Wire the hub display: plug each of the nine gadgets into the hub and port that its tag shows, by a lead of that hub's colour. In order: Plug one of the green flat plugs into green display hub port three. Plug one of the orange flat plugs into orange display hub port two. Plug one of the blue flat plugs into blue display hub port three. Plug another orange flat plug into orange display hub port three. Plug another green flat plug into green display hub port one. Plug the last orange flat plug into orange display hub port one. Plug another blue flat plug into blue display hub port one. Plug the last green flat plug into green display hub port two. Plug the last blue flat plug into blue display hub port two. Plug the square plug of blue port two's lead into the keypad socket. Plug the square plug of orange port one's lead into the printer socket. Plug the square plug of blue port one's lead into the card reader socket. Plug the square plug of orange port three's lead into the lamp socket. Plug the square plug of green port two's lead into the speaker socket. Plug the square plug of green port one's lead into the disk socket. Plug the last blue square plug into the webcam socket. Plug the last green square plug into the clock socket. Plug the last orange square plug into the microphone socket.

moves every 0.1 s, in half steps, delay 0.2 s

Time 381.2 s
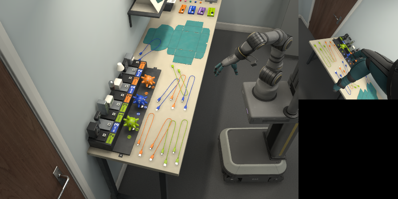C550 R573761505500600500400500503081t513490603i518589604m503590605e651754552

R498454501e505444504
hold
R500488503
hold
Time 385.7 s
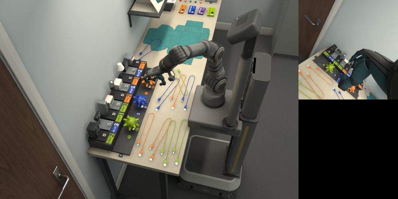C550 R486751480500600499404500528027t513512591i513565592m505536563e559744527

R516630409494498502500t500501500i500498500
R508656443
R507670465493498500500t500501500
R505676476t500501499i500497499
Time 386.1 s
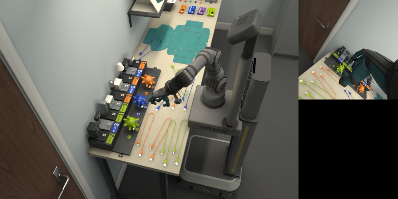C550 R490766460499600497404499527018t514518591i514560592m505536563e555746520

R504678482494498499500t500506498i501493498m500500498
R504678482496498501500t500501500i500501500m500500499
R505678484494498502500i500503501
R505678484m500500501
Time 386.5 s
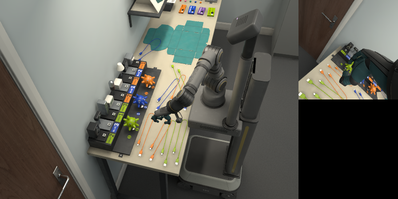C550 R491793455498600495404500527013t514521590i515556590m505536562e557745522

R505678484496498501500
R507678483496498501500
R507674483
R505662484496498501500
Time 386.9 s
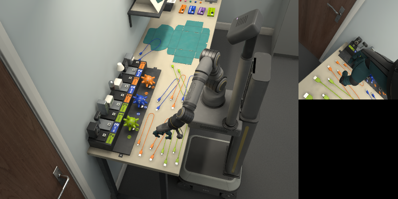C550 R492822452497600493403499526016t514519591i514559592m505536562e553747518

R505646486
R503620490
R501590494
R500560497
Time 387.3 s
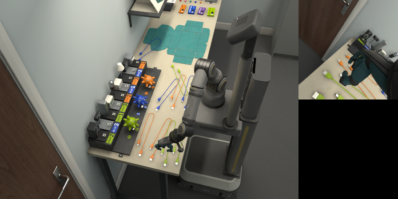C550 R493847449497600491403500525016t514519591i514560592m505536562e546753509

R499534498
R500516500
hold
hold
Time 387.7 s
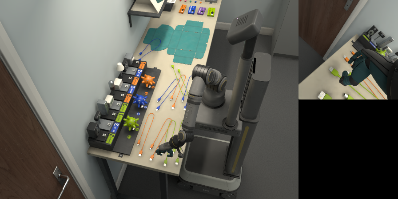C550 R493857448497600491403500525016t514519591i514560592m505536562e543758503

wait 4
R498498504
hold
hold
R504516499494502499500
R510536497490506500500
R509550496491506501500
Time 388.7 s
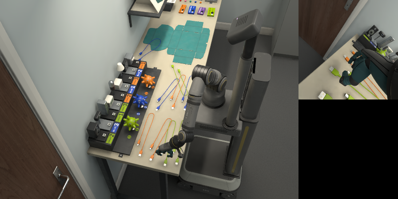C550 R493857448497600491403500525016t514519591i514560592m505536562e543759503

R506552498494504502500
R502550496
R500544497
R499536498
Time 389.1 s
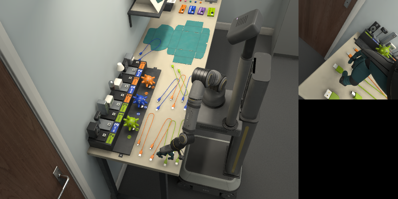C550 R494864447496599487404500527016t514519591i514560592m505536562e542761500

R499526498
hold
R498508501t500503500i500497500
Rt501505500i500495500
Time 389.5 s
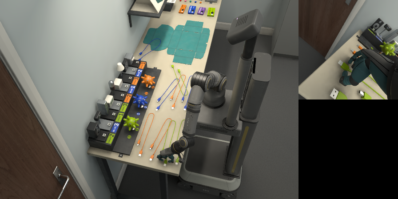C550 R494870447496599486404500528016t514519591i514560592m505536562e541765496

Ri500495500
Ri500495500
Ri500495500
Rt500502500i501495500
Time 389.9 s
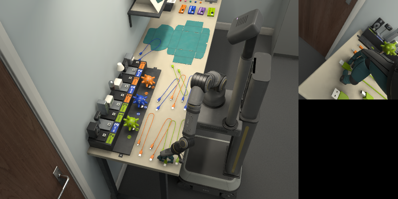C550 R494871446496599486404500527011t514523590i514555591m505536562e541765496

Rt500502500i501495500
Ri500500501
Rt500502499i500497499m500500499
Rt500507497i501493496m500500497
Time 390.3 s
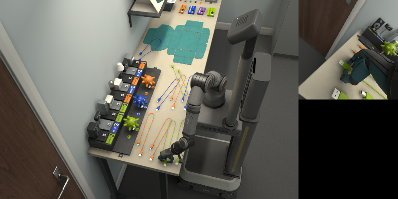C550 R494871446496599486404500527006t515525590i515551591m505536562e541765496

R500502503t501510495i502490494
R501496502t501509496m500500497
R501490502t501511496i502489495m500500497
R501480502
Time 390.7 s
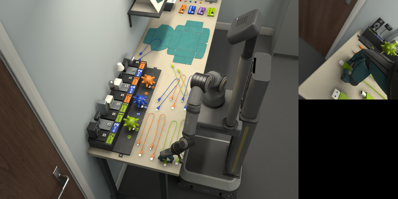C550 R494871446496599486404500527005t515526590i515550591m505536560e541765496

R500466503t500507497i501492496m500500497
R500446503t500504498i500495497
R500430503m500500497
R498430501
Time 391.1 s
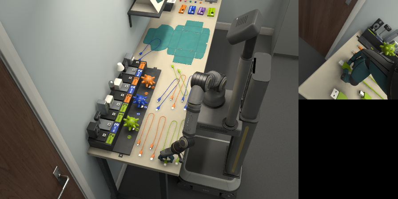C550 R494869446496599486404500527005t515526590i515550592m505536557e542764497

R500440503m500501498
R500462503
hold
hold
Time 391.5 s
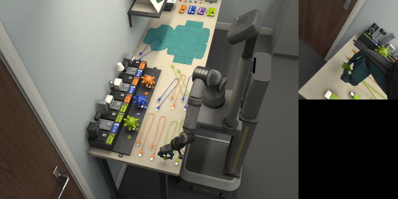C550 R494859446496599486404500527005t515526590i515550592m505537554e544759502

hold
hold
R497468512
R493438527499500498500t500503499i501496498
R483408562499500496500
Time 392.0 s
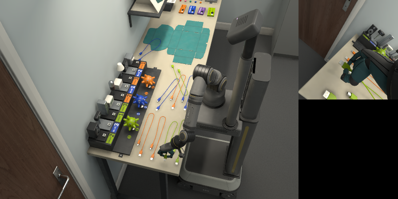C550 R494856446496599486404500527006t515526590i515550592m505537553e544758503

R473396599
R464412637501500494500i501495498
R456438661502498496500t501504498
R444468672t501505498i501494497
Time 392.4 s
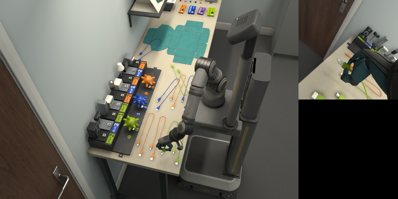C550 R492845454498599486404502527006t515526590i515550592m505537553e548751512

R431484671503498500500t501506498i501493497
R417494669502498503500t500507497i501493496
R407500664504498505500i501492496
R406510663505498506500
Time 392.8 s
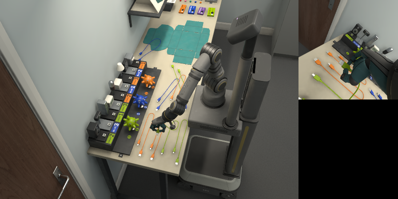C550 R484837479499599486404503526006t515526590i515550592m505537553e556745526

R406520657506498508500
R401532629
R394538592
R401536557
